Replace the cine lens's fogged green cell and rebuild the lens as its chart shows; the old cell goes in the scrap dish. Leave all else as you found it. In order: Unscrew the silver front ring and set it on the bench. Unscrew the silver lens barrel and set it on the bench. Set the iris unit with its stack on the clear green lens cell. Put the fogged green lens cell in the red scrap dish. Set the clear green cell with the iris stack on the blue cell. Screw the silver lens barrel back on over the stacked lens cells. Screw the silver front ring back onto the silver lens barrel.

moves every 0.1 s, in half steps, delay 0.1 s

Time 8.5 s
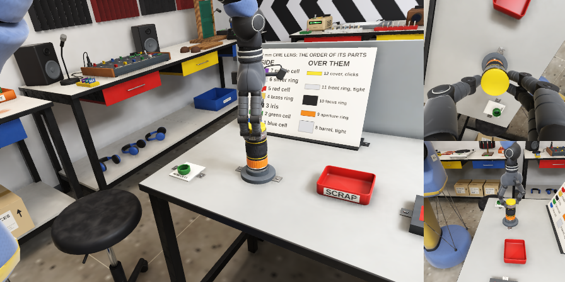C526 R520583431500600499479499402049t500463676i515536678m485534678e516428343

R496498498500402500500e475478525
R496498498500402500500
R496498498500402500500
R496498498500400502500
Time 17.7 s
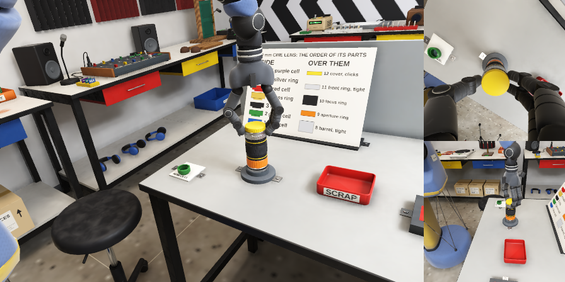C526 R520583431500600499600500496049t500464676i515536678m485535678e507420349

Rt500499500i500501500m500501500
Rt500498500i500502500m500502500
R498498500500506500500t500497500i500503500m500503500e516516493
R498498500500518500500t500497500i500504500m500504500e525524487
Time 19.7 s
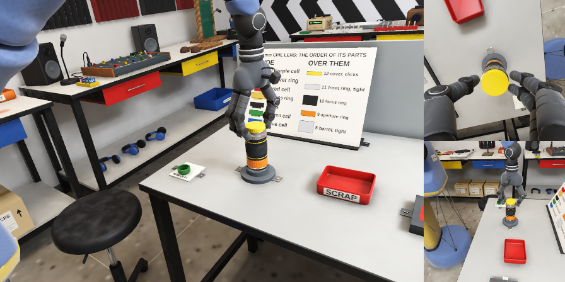C526 R520583431499600499412499453061t500458676i515541678m485541678e527441335

R498498496500594498500
R496498496498590500500
R496496498500588500500e508514500
R498496500500590500500
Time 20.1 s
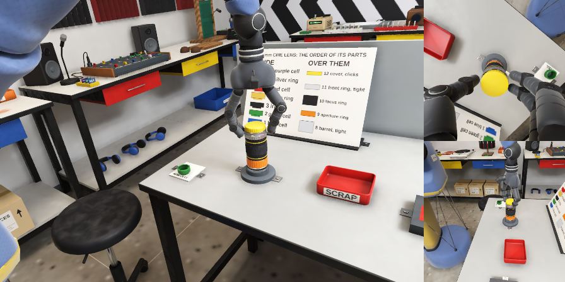C526 R520583431499600499402499521061t500458676i515541678m485541678e530446334

R498496498500594500500
R498498498500596500500
R496496498500596500500
R496498498498596500500
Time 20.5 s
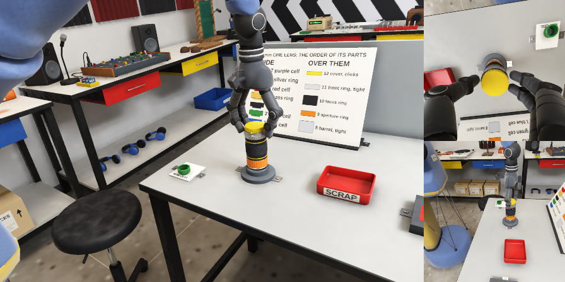C526 R520583431499600500441500580061t500458676i515541678m485541678e532449332

R496498498498594500500
R496496498500594500500
R496496498500596498500
R498496498500574500500
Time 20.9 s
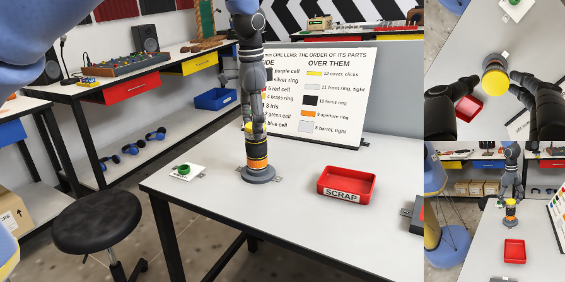C526 R520583430499600499509501600061t500458676i515541678m485541678e534453331

R498498500500534500500
R498498500500508500500
hold
hold
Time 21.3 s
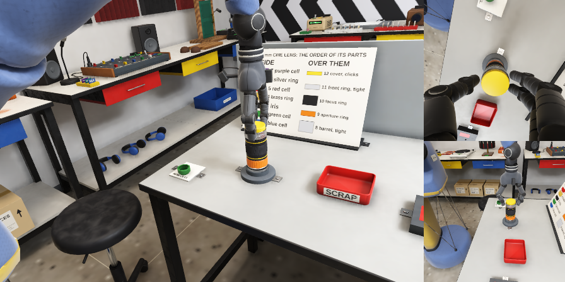C526 R520583431499600499533501594061t500458676i515541678m485541678e535454331

R498496498500496500500t500508500i500492500m500491500
R498496498500492500500t500502500i500498500m500498500
R496496498500492500500t500508499i500494499m500493499e504510500
R496496498500494500500t500514496i500489497m500490497
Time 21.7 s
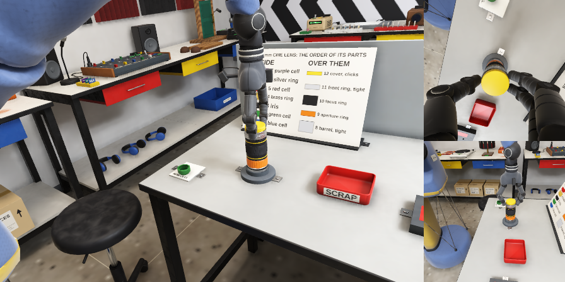C526 R520583430499600499530501595054t500461677i515538678m485537678e534454331

R498496498500494500500t500519494i500485496m500485496
R498496500500488498500t500517495i500485497
R496496500500456498500t500518496i500484497m500484497
R498494500500424500500t500518495
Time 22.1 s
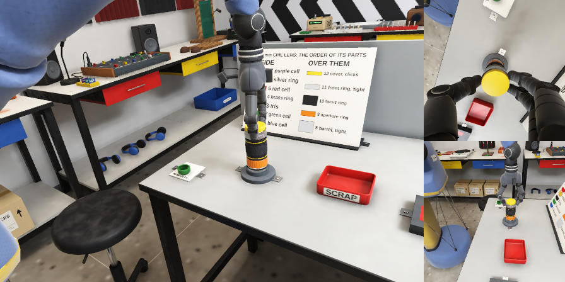C526 R520583430500600499520501598049t500464676i515536677m485536677e535455331

R498496498500408500500
R498496498502404500500t500519495
R498496498500406500500
R498496498500406500500
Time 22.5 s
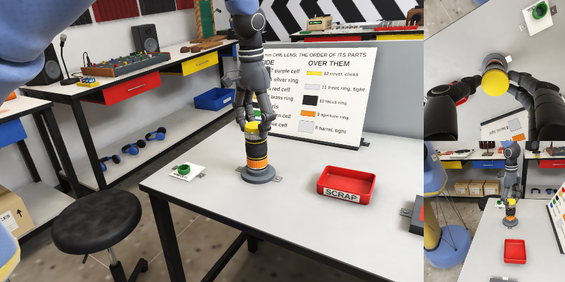C526 R520583430500600500453500588049t500464676i515536678m485535678e532451332

R496496500500406500500e494490506
R496496500500404500500
R496496500500404500500
R496496498500406500500
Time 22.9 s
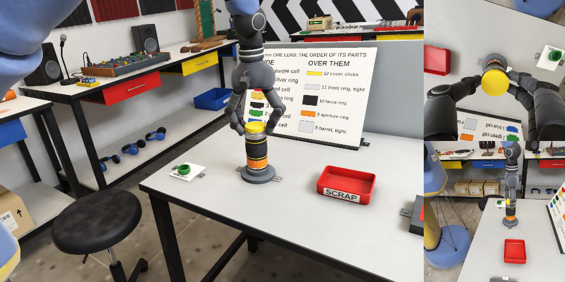C526 R520583431500600499406500535049t500464676i515535678m485535678e530447333

R496496498500406500500
R496496498500406500500
R496496498500406502500
R496496498500404502500
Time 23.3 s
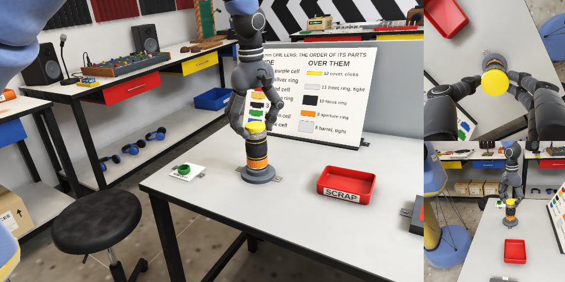C526 R520583431500600499406499465049t500463676i515535678m485535678e526441336

R496496498502404500500
R494496498502406500500
R496496498500406500500
R496498498500402500500
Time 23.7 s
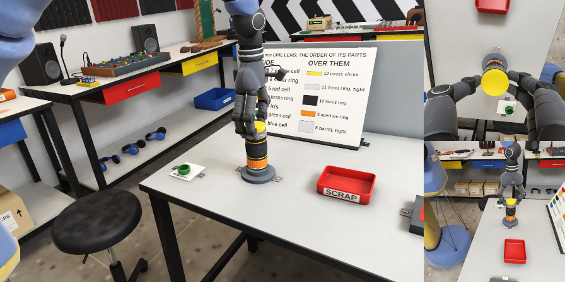C526 R520583431500600500453499412049t500463676i515535678m485535678e523436338

R494496498500402500500
R494496498500402500500
R496498498500400500500
R496498498500400500500
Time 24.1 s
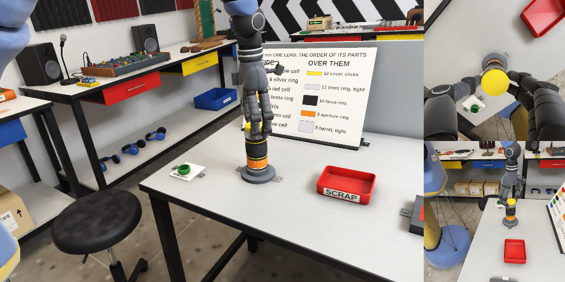C526 R520583431500600499526499403049t500464676i515535678m485535678e518430341

R496498498500400500500
R496498496500400502500
R496498498500402502500
R496498498500402500500
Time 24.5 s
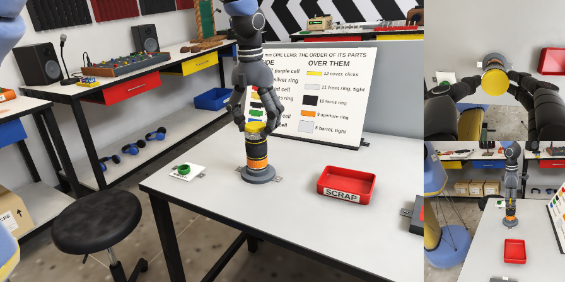C526 R520583431499600499585500448049t500464676i515535678m485535678e513425345

R496498498500412500500
R496498498500450500500
hold
hold
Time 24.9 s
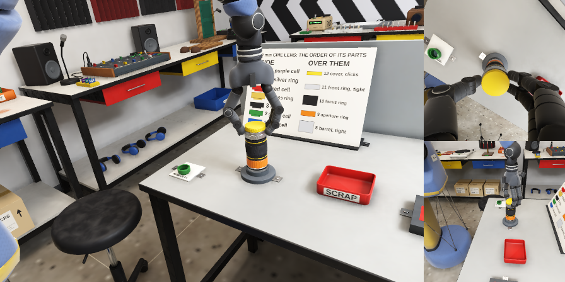C526 R520582431500600499600500495049t500464676i515536678m485535678e508421349

R498498498500498500500t500517496i500486497m500486497e518514493
R498496498500494500500t500508498i500494499m500494499e524520489
Rt500499500i500501500m500501500e516514493
Rt500498500i500502500m500502500
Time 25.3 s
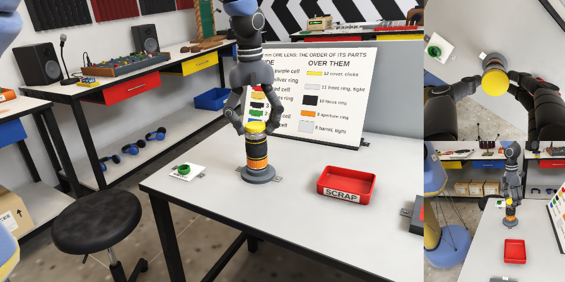C526 R520582431500600499600500498050t500463676i515536678m485536678e510422347

R498496500500506500500t500498500i500503500m500503500e516514495
R498498500500518500500t500497500i500503500m500503500e525524487
R498498498500548500500t500497500i500503500m500503500
R498496498500578500500i500502500
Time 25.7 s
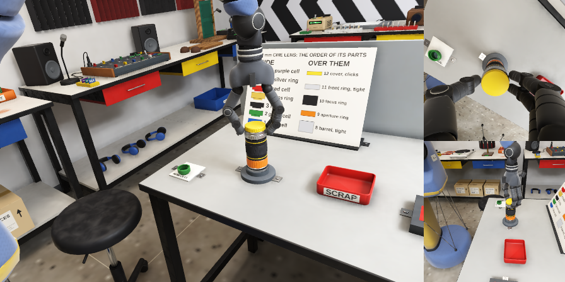C526 R520583431499600499599500487057t500460676i515539678m485539678e512424345

R498496500500594500500
R498496502500596498500t500499500
R498498500500596498500
R498496500500596500500
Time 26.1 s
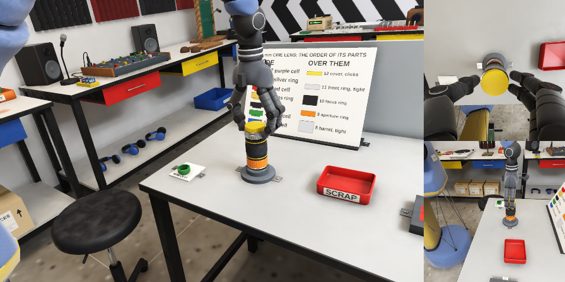C526 R520582431500600499568500426060t500458676i515541678m485540678e517429341

R498498498500596500500
R498498498500594500500
R498498498498594500500
R498496500498596500500
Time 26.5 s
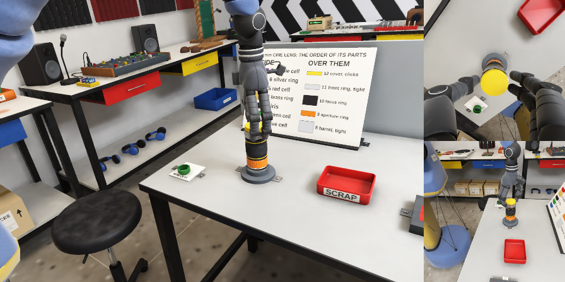C526 R520582431499600500502500400060t500458676i515541678m485541678e522435338

R498496498500596498500
R498496498500594498500
R498498498500594500500
R498498498500596500500
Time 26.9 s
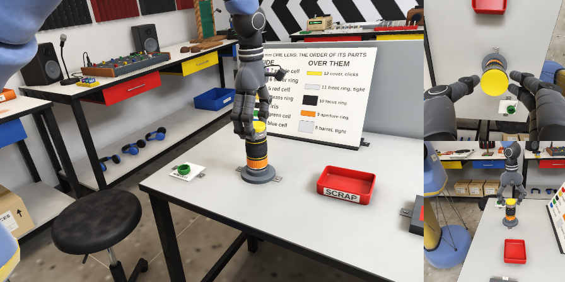C526 R520582431500600499435499424060t500458676i515541678m485541678e526440336

R498496498498594500500
R498496498498590500500
R498498498500588500500
R496498498500592500500e510514498
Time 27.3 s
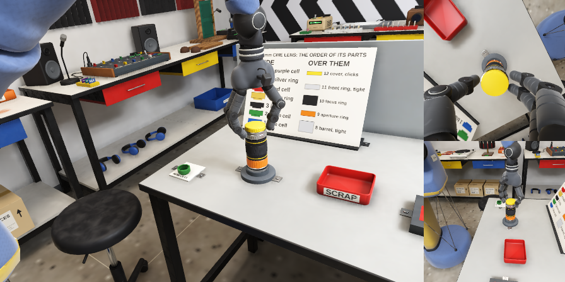C526 R520582431499600499401499485060t500458676i515541678m485541678e529445334

R496496498500594500500
R498496498500594498500
R498498498498596500500
R496496498500596500500
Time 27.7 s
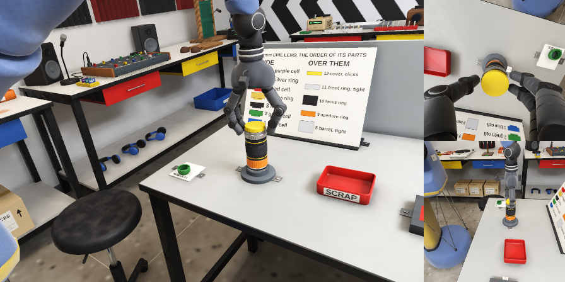C526 R520583430500600499416500554060t500458676i515541678m485541678e531448333

R498498498500596500500
R496496498500596500500
R496496498500594500500e514528497
R496496498500594500500
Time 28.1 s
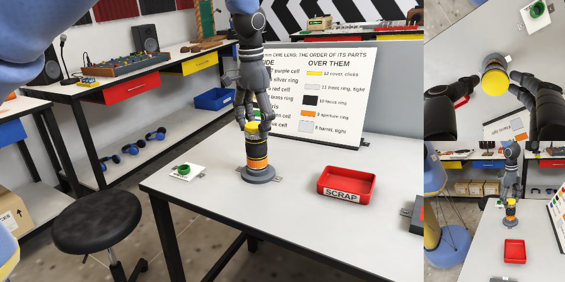C526 R520582430499600499473500596060t500458676i515541678m485541678e533452331

R498498498500596500500
R498498498498574500500
R496498500500534500500
hold
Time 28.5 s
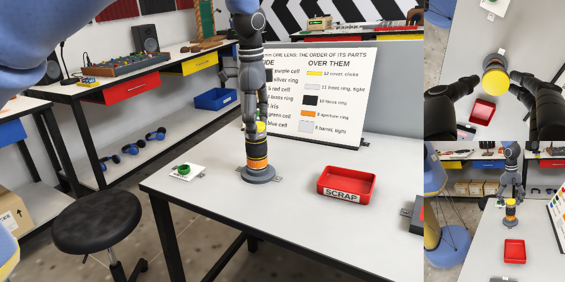C526 R520583430499600499532501595060t500458676i515541678m485541678e535456330

R498496498500500500500
hold
hold
R498496500500496500500t500508500i500492500m500491500
R498496500500492500500t500502500i500499500m500498500
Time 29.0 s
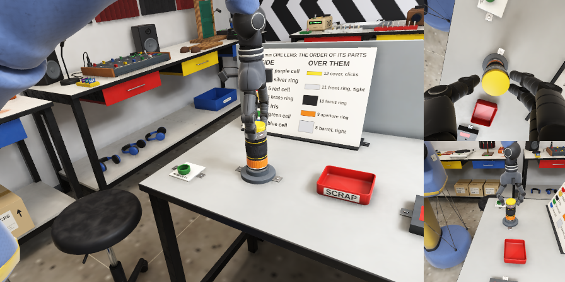C526 R520583430499600499533501594059t500458676i515540678m485540678e535456330

R496496498500492498500t500508499i500494499m500494499
R496496498500494498500t500513497i500489498m500490498
R498498498500494500500t500518495i500485496m500485496
R498496498500488500500i500486497
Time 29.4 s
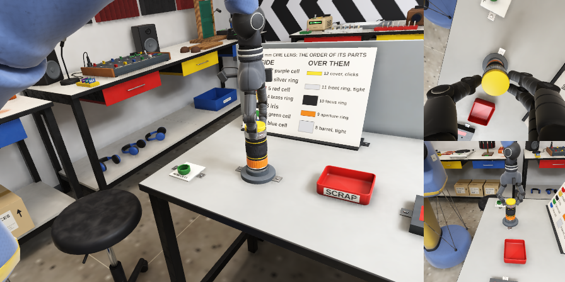C526 R520583430500600499528501596051t500463676i515537678m485537678e535455331

R498496498500456500500t500519495i500483496m500483496
R498496500500424500500e498496502
R498496500500408500500
R498496498500406500500i500484497
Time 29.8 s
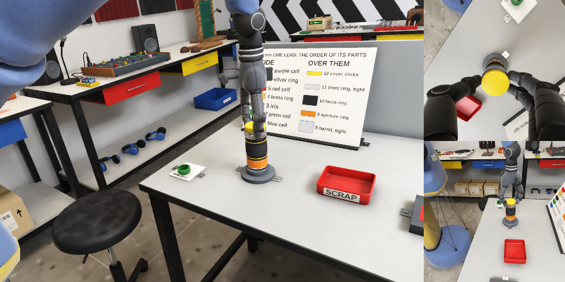C526 R520583430500600499488501599050t500464676i515536678m485536678e534454331

R496496498500406500500
R496496498500404500500
R496496498500404500500
R496496500500406500500
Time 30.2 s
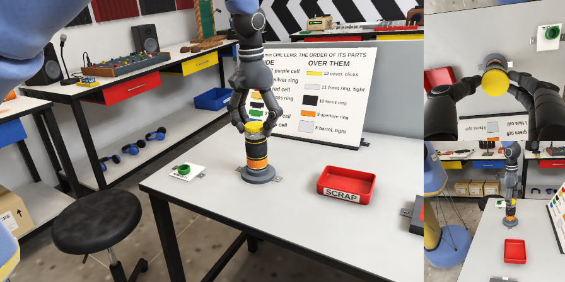C526 R520583431500600499425501566050t500463676i515536678m485536678e532449332

R496496498500406500500
R496496498502406502500
R496496498500406502500
R496496498500404500500e492488508
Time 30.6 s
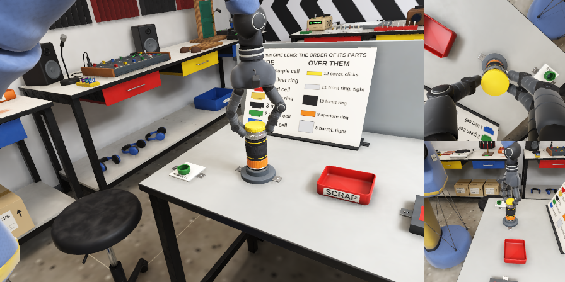C526 R521582431499600499400499501050t500463676i515536678m485535678e529445334

R496498498500404500500
R496498498500406500500
R496496498500406500500
R496496498500406502500
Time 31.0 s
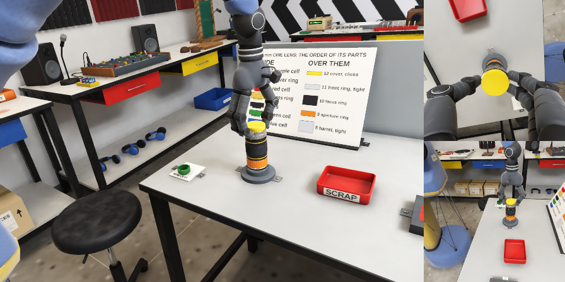C526 R520582431500600499425499434050t500463676i515536678m485535678e526440336

R496498498500404502500
R496498498502402500500
R496496498500402500500
R496498496500402500500
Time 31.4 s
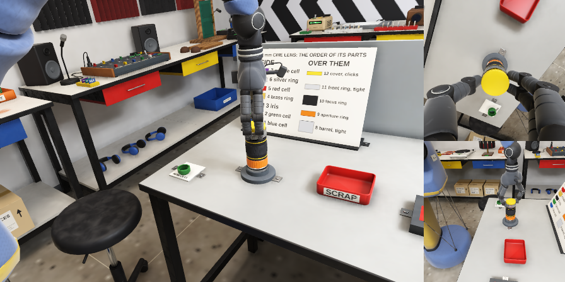C526 R520582431500600500488500401050t500463676i515536678m485535678e522435338

R496498498500400500500
R496498498500400502500
R496498498500402502500
R496496498500402500500
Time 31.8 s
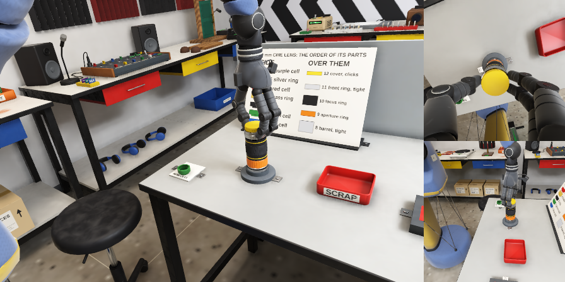C526 R520582431499600499560500420050t500463676i515536678m485535678e517429342

R496494498500400500500
R496494498500400500500
R498492498502414500500
R498492498502452500500
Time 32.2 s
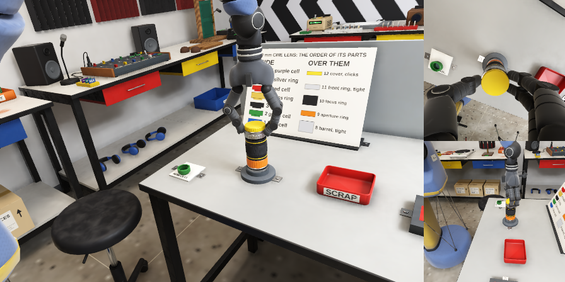C526 R520582431500600499598500482050t500463676i515536678m485535678e511423346

R498494498500486500500
hold
R496498500500500500500
hold
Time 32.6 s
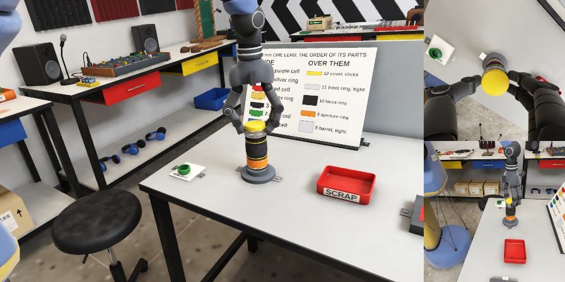C526 R520582431500600499600500495050t500463676i515536678m485535678e509422347

R498490498500502500500e510508494
R500468498500508500500e517512475
R510456504500520500500m500485497e532528461
R537464517500544500500e561562465
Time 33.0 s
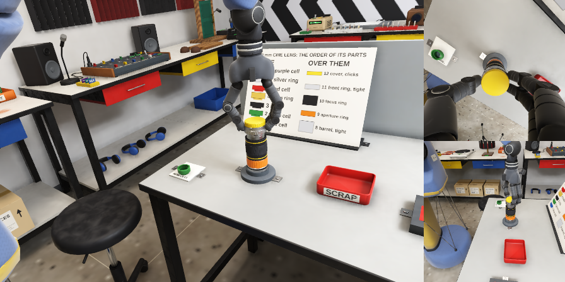C526 R520578431500600499600500491050t500463676i515536678m485535678e511422344

R563484529500568500500e573586483
R577508535498584500500e558578510
R577528533498590500500
R567540531500592498500
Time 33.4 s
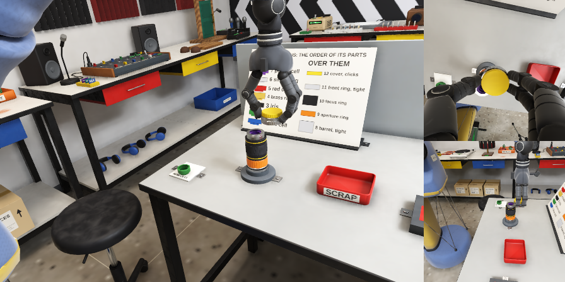C526 R535577437498600499581501442050t500463676i515536678m485535678e523436339

R557552526500592496500
R545566518500594498500
R535578515500592498500e539580526
R524586509500590498500
